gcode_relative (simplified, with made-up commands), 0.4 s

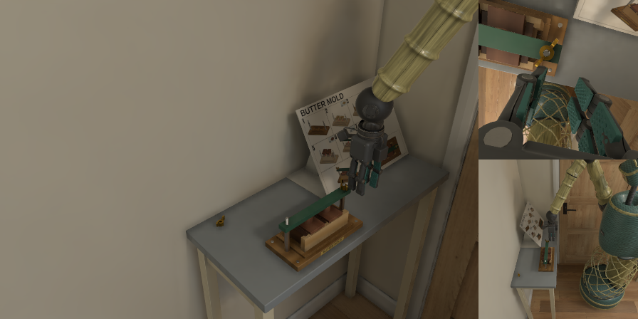R 603 -131 143, 1 -1 -100, -31 -95 1, 41. Camera 301 779 805, 53 -66 -53, -80 -59 -6

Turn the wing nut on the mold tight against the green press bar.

G91 G1 X58.4 Y-0.1 Z-1.0 A0.0 B0.0 C5.2 S41.0
